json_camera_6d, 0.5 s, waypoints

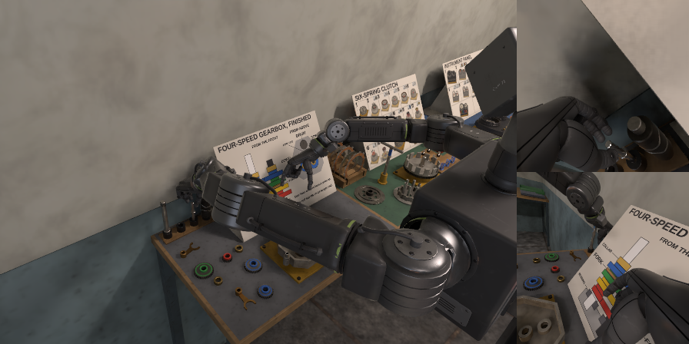R 113 38 1131, -11 98 18, -98 -13 14, 48, tips 13 -2 105, 13 81 105, 6 36 62, -9 34 55, -18 33 50. L -199 89 1136, -10 78 62, 75 47 -46, 17, tips 13 -25 105, 20 -54 105, 5 -54 106, -8 -34 56, -18 -32 50. Base. Camera 825, 3 -82 -57
{"right": {"position": [0.113, 0.038, 1.131], "rotation": [-0.162, 0.156, -0.974, -0.981, -0.133, 0.142], "gripper": 0.048, "thumb": [0.013, -0.002, 0.105], "index": [0.013, 0.081, 0.105], "middle": [0.006, 0.036, 0.062], "ring": [-0.009, 0.034, 0.055], "little": [-0.018, 0.033, 0.050]}, "left": {"position": [-0.199, 0.089, 1.136], "rotation": [0.652, -0.417, 0.633, 0.751, 0.470, -0.464], "gripper": 0.017, "thumb": [0.013, -0.025, 0.105], "index": [0.020, -0.054, 0.105], "middle": [0.005, -0.054, 0.106], "ring": [-0.008, -0.034, 0.056], "little": [-0.018, -0.032, 0.050]}, "base": [0.000, 0.000, 0.000]}

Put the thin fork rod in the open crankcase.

{"right": {"position": [0.113, 0.038, 1.130], "rotation": [-0.175, 0.156, -0.972, -0.978, -0.139, 0.153], "gripper": 0.048, "thumb": [0.013, -0.002, 0.105], "index": [0.013, 0.081, 0.105], "middle": [0.006, 0.037, 0.061], "ring": [-0.009, 0.034, 0.055], "little": [-0.018, 0.033, 0.050]}, "left": {"position": [-0.201, 0.095, 1.141], "rotation": [0.658, -0.414, 0.629, 0.745, 0.477, -0.466], "gripper": 0.013, "thumb": [0.013, -0.029, 0.105], "index": [0.020, -0.052, 0.106], "middle": [0.005, -0.051, 0.106], "ring": [-0.008, -0.034, 0.056], "little": [-0.018, -0.032, 0.050]}, "base": [0.000, 0.000, 0.000]}
